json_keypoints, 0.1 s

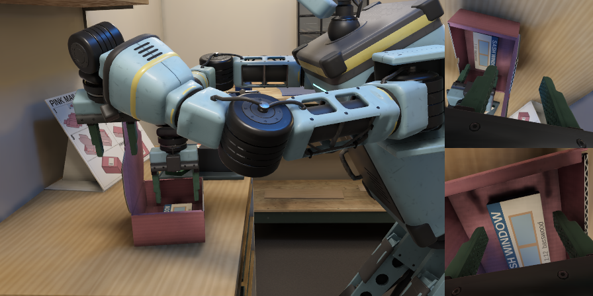R 514 -26 48, -1 -1 -100, -100 0 1, 81. L 607 188 229, 0 -37 -93, 100 -1 0, 54. Base. Camera 435 1101 457, -3 -97 -25, -100 4 -4
{"right": {"points": [515.0, -24.6, 167.6, 564.4, -25.7, 47.2, 463.6, -25.5, 48.0]}, "left": {"points": [607.8, 233.3, 340.5, 644.1, 188.1, 229.1, 570.5, 188.5, 229.3]}, "base": [0.0, 0.0, 0.000]}

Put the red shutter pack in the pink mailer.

{"right": {"points": [511.1, -41.2, 220.8, 559.6, -44.8, 100.1, 458.9, -39.7, 101.6]}, "left": {"points": [607.0, 233.2, 340.9, 643.4, 188.1, 229.5, 569.8, 188.5, 229.6]}, "base": [0.1, 0.0, 0.000]}
